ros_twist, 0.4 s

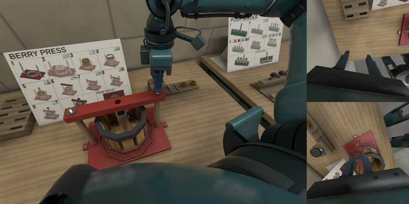R 353 -190 239, 0 1 -100, -90 43 0, 24. L 460 397 286, 0 0 -100, -54 -84 0, 51. Base. Head -28 47. Camera 99 -38 485, 60 -32 -74, -47 -88 0

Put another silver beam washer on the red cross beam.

right_twist: {linear: {x: 0.000, y: 0.001, z: -0.025}, angular: {x: 0.00, y: 0.00, z: 0.00}}
right_gripper: {position: 0.014}
left_twist: {linear: {x: 0.000, y: 0.000, z: 0.000}, angular: {x: 0.00, y: 0.00, z: 0.00}}
left_gripper: {position: 0.051}
cmd_vel: {linear: {x: 0.000, y: 0.000}, angular: {z: 0.000}}
head: {pan: 0.00, tilt: 0.00}
